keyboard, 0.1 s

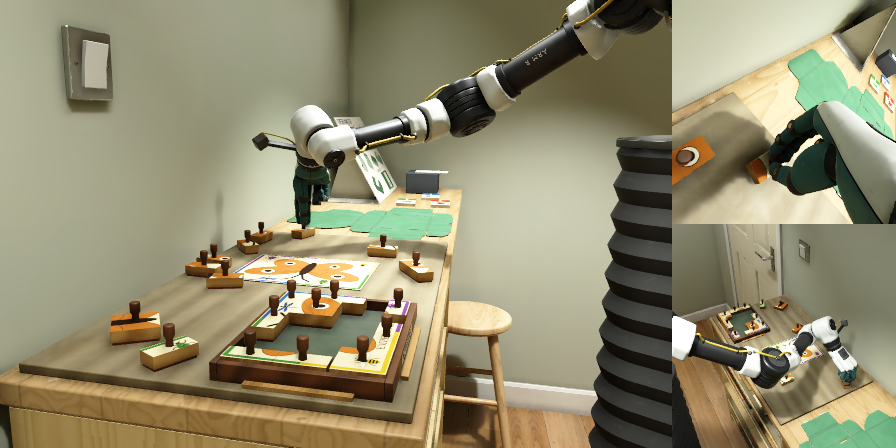R -67 224 1231, 0 100 0, -7 0 100, 6, tips 15 34 124, 24 55 126, 7 55 126, -10 41 66, -21 39 59. Base. Camera 277, 0 19 98, 100 -1 0

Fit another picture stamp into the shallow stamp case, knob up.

> r6 x6 thumb 0 5 -2 index -1 -1 -1 middle -1 -2 0 ring 0 0 -1 little 1 0 -1
